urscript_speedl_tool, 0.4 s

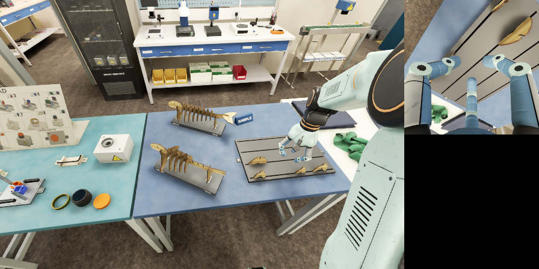R 357 546 408, -1 100 -3, -35 3 93, 40, tips 0 -28 146, 24 14 147, -24 14 147. Base. Camera 662, 0 73 69, 100 0 0

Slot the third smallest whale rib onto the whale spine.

speedl(in_tool([-0.241, -0.083, 0.025, 0.00, 0.01, 0.46]), a=5)
rq_move(184)
set_thumb([0.000, 0.000, 0.000])
set_index([0.000, 0.000, 0.000])
set_middle([0.000, 0.000, 0.000])
set_base([0.000, 0.000, 0.000])
